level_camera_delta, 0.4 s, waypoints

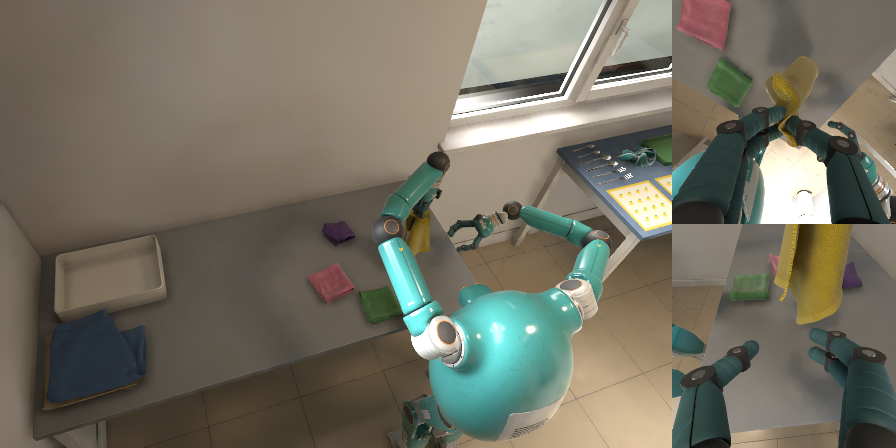R 558 1392 1134, -79 58 -19, -28 -6 96, 55, tips 0 -37 145, 12 35 147, -12 36 146. L 387 1220 1116, -1 100 0, 63 1 78, 0, tips 0 10 145, 12 -6 147, -12 -6 147. Base. Camera 1567, 5 76 65, 100 -7 0

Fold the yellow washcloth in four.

R485495497491511510501i500500500m500501500 L494498501500482500500t500471482i500524486m500524486 B500500500
